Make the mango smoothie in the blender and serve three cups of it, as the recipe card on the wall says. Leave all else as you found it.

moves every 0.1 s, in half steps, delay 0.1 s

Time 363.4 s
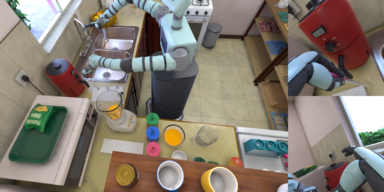C559 R390688518513519403408465481080t513469589i518610590m503610591e468654572 L380736444495599513593500536001t512469604i520458605m505453606e468673412

Li499503499m500504498
Lt502493498
Lt500494498i498505498
hold
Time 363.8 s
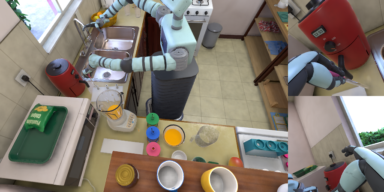C559 R390688518513519403408465481080t513469589i518610590m503610591e468654572 L380736444495599513593500536001t514468605i521457606m505453606e468673412

hold
hold
hold
L506488496
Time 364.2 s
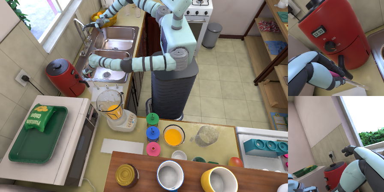C559 R390688518513519403408465481080t513469589i518610590m503610591e468654572 L380736444495599513593500536001t513469605i520458606m505453605e468673412

L506476496
L504462497
L504450497
L508444493500498500500
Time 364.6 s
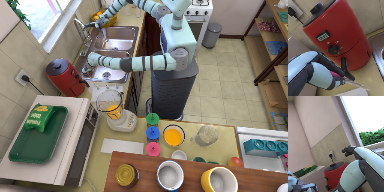C559 R390688517513519403408465481080t513469589i518610590m503610591e468654572 L380730444495599513593500536001t513469605i520458606m505453605e468670410

L512444488500494500500
L519444474500486500500
L526442459500480500500
L534442443500474500500
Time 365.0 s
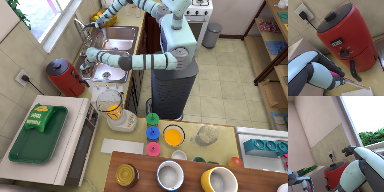C559 R390688518513519403408465481080t513469589i518610590m503610591e468654572 L382718440494599512590501543001t513469605i520458606m505453605e468661405

L538446429501468498500
L539448412501462498500
L542452398501458498500
L543456390501456498500
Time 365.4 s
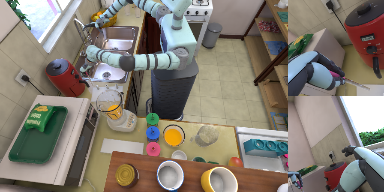C559 R390688517513519403408465481080t513469589i518610590m503610591e468654572 L390707423491599511577500564001t513469605i520458606m505453606e472649393

L541460386498456499500
L542464385498456499500
L542466383501456498500e531480453
L542468383501456498500e530486456
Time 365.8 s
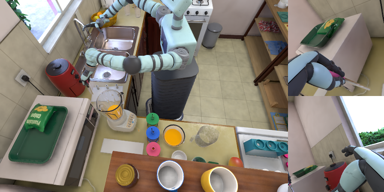C559 R390688517513519403408465481080t513469589i518610590m503610591e468654572 L398699399487599507551500586001t513469605i520458606m505453606e480640381

L543472381498454499500e530488461
L545474382498454499500
L547476383498456499500
L550478382499454497500
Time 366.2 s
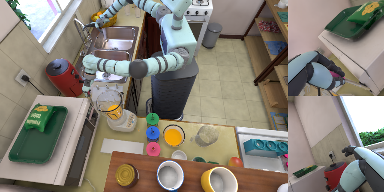C559 R390688517513519403408465481080t513469589i518610590m503610591e468654572 L407693373486599503520500598001t513469605i520458606m505453606e488637371

L551480383501454498500
L552482385500456500500
L557484385498454499500
L560484387498454499500
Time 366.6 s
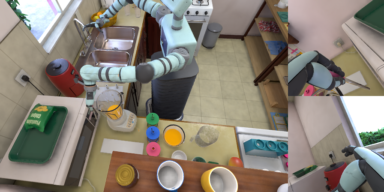C559 R390688517513519403408465481080t513469589i518610590m503610591e468654572 L418690347486599499486499599001t513469605i520458606m505453606e495635364

L561486390498456499500
L569488393498456499500
L575492398498454499500
L579494403498454499500
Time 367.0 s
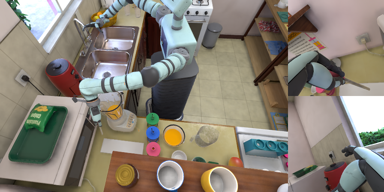C559 R390688517513519403408465481080t513469589i518610590m503610591e468654572 L432687323488599494453499588001t513469605i520458606m505453606e500635358

L586496408498456499500
L594498419498456499500
L602502431500456500500
L607506447500456500500
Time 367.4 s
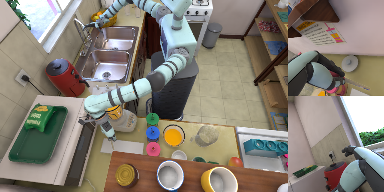C559 R390688517513519403408465481080t513469589i518610590m503610591e468654572 L452687303491599490426500567001t513469605i520458606m505453606e506637353

L609508461498458499500e555510468
L602510482498462499500e561510469
L592512502501466498500
L584510515501470498500
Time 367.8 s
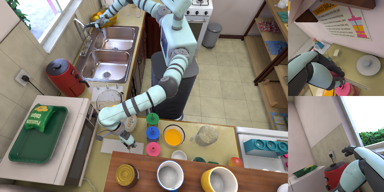C559 R390688517513519403408465481080t513469589i518610590m503610591e468654572 L474690296494599487409500541001t513469605i520458605m505453606e520638346

L576510521500472500500
L573512524500472500500
L569510522501474498500
L554506517501482498500
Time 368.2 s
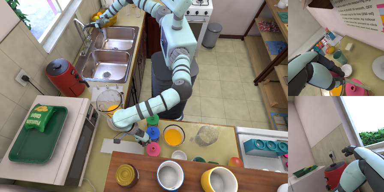C559 R390688517513519403408465481080t513469589i518610590m503610591e468654572 L491693300497599486402499520001t513469605i520458605m505453606e534639342

L534504512501488498500
L516500508
hold
hold
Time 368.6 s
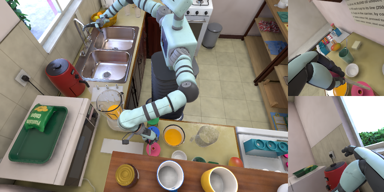C559 R390688517513519403408465481080t513469589i518610590m503610591e468654572 L498695302498599486401500513001t513469605i520458605m505453606e541641341

hold
hold
hold
L503496504
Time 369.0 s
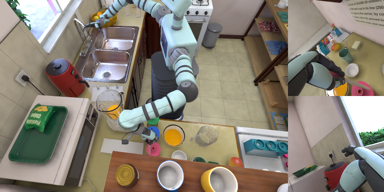C559 R390688517513519403408465481080t513469589i518610590m503610591e468654572 L497695302499599486401500513001t513469605i520458605m505453606e541641341

L502496505
hold
hold
L507500503504500502500
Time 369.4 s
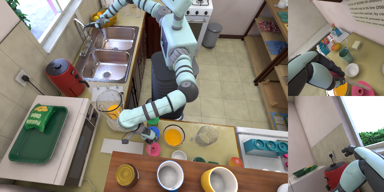C559 R390688517513519403408465481080t513469589i518610590m503610591e468654572 L497695302499599486401500513001t513469605i520458605m505453606e541641341

L514504507508500502500
L523510508513500500500
L529514509515500501500
L524512509515500501500
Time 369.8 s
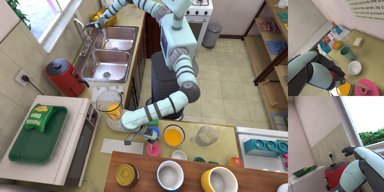C559 R390688517513519403408465481080t513469589i518610590m503610591e468654572 L500697303498600494401499513001t513469605i520458605m505453606e543642341

L517506506511500501500
L509500504
hold
L503496504
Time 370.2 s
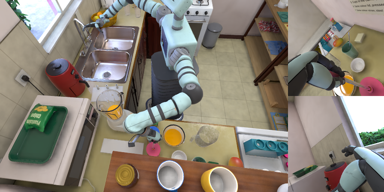C559 R390688517513519403408465481080t513469589i518610590m503610591e468654572 L503699304498600500401498513001t513469605i520458605m505453606e546643340

hold
hold
L504498502
L505502503
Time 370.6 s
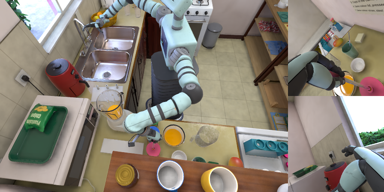C559 R390688517513519403408465481080t513469589i518610590m503610591e468654572 L503699305498600500401498513001t513469605i520458605m505453606e546644340

L505508503
L504514502
L504528502e493508497
L502542501e490508498
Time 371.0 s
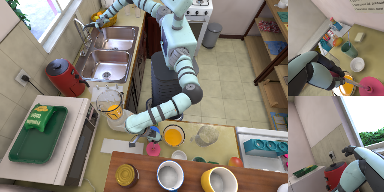C559 R390688517513519403408465481080t513469589i518610590m503610591e468654572 L504702305498600500401498513001t513469605i520458605m505453606e546644340

L502554501502500501500e484510497
L501560503e480512495
L502564501500500500500
L502564501500500500500
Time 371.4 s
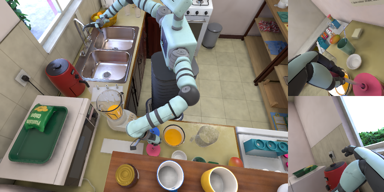C559 R390688517513519403408465481080t513469589i518610590m503610591e468654572 L504716305498600501401498512001t513469605i520458605m505453606e543646339

L502564501
L502560501
L502548501
L504534502
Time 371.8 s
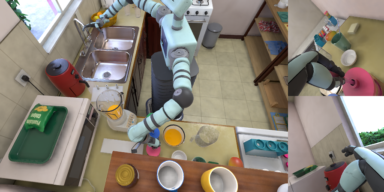C559 R390688517513519403408465481080t513469589i518610590m503610591e468654572 L503729304499600501401499512001t513469605i520458605m505453606e537649339

L504516502500500500500
hold
hold
hold
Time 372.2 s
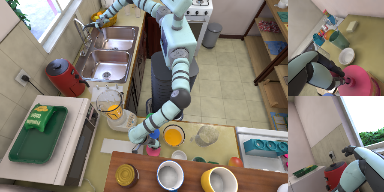C559 R390688517513519403408465481080t513469589i518610590m503610591e468654572 L503734304499600501401499512001t513469605i520458605m505453606e535651339

hold
hold
hold
hold
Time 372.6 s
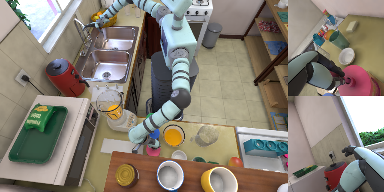C559 R390688517513519403408465481080t513469589i518610590m503610591e468654572 L503734304499600501401499512001t513469605i520458605m505453606e535651339

Lt501496499i499502499m500502499
Lt500499500i500501500m500501500
Lt500501500i500499500m500499500
Lt500502500i500499500m500499500
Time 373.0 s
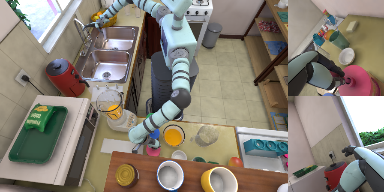C559 R390688517513519403408465481080t513469589i518610590m503610591e468654572 L503734304499600501401499512002t513469605i520457606m505452606e535651339

Lt500502500i500498500m500498500
Lt500502500i501494501m500497500
L501496503t500507499i501486499m500492499
Lt500512499i501482500m500488499
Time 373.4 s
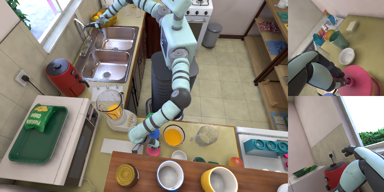C559 R390688517513519403408465481080t513469589i518610590m503610591e468654572 L504734304499600501401499512005t513471605i520458605m505450606e535651339

Lt500516500i500480499m500485500
Lt500518500i499482500m500483500
Lt500517500i499482500m500484500
Lt500511500m500490500
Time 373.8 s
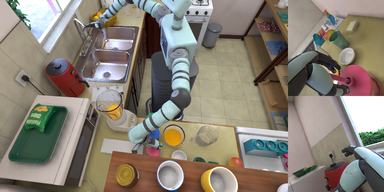C559 R390688517513519403408465481080t513469589i518610590m503610591e468654572 L503734304499600501401499512044t513489605i520434606m505431606e535651339

hold
hold
hold
L504496502
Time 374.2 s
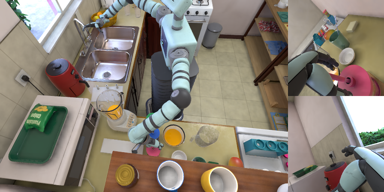C559 R390688517513519403408465481080t513469589i518610590m503610591e468654572 L503734304499600501401499512060t513497605i520425605m505424606e535651339

L504492502
L502488501
L502480501
L504464502
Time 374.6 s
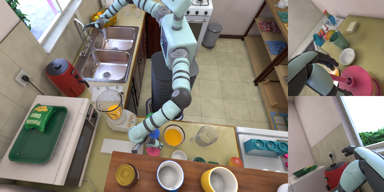C559 R390688517513519403408465481080t513469589i518610590m503610591e468654572 L503733304499600501401499512061t513497605i520425605m505424606e535651339

L503450504
L501438503
L502428501
L504422502
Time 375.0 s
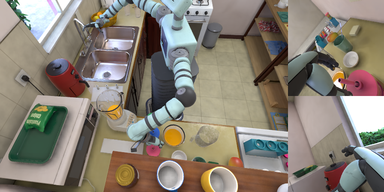C559 R390688517513519403408465481080t513469589i518610590m503610591e468654572 L503721304499600501401498512061t513497605i520425605m505424606e540648339

L503420504
L501424503
L502436501
L502454501
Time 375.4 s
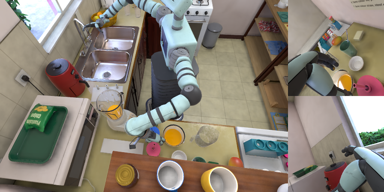C559 R390688517513519403408465481080t513469589i518610590m503610591e468654572 L504705304498600501401498512061t513497605i520425605m505424606e545646340

L501472503
L501486503
hold
hold
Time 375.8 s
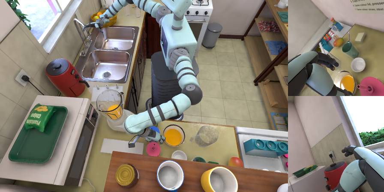C559 R390688517513519403408465481080t513469589i518610590m503610591e468654572 L503700304499600501401498512061t513497605i520425605m505424606e546645340

hold
hold
hold
hold
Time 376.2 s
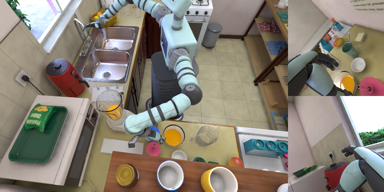C559 R390688517513519403408465481080t513469589i518610590m503610591e468654572 L504700304499600501401499512061t513497605i520425605m505424606e546645340

hold
hold
hold
hold
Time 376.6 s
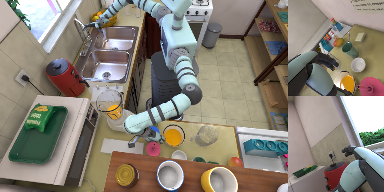C559 R390688517513519403408465481080t513469589i518610590m503610591e468654572 L503700304499600501401499512061t513497605i520425605m505424606e546645340

hold
hold
hold
hold
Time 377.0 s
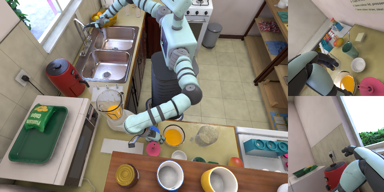C559 R390688517513519403408465481080t513469589i518610590m503610591e468654572 L503700304499600501401499512061t513497605i520425605m505424606e546645340

hold
hold
hold
hold
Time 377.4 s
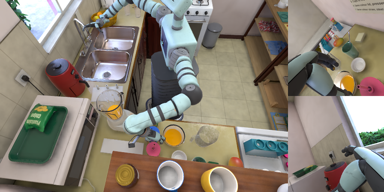C559 R390688517513519403408465481080t513469589i518610590m503610591e468654572 L503700304499600501401499512061t513497605i520425605m505424606e546645340

done
